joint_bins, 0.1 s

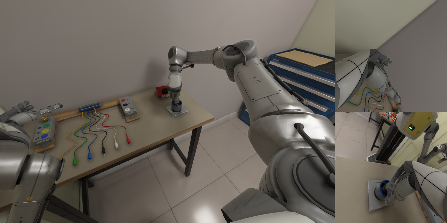R joints 86 56 -106 49 -40 101 37, 636 -349 70, 0 0 -100, -82 57 0, 10, tips 17 32 122, 18 69 123, 7 47 73, -11 44 65. L joints 26 22 -26 138 -17 -84 132, 616 171 238, 81 -58 -9, -57 -81 15, 104, tips 9 10 133, 25 -112 135, 7 -113 135, -11 -113 131. Torso joints 623. Base. Head -27 41. Camera 131 -39 509, 67 -34 -66, -45 -89 0

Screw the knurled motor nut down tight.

127 132 130 134 130 120 140 0 128 127 129 128 129 129 128 128 127 128 128 128 128 128 128 128 128 128 128 255 128 128 128 128 128 128 128 128 128 128 128 128 128 128 128 128 128 128
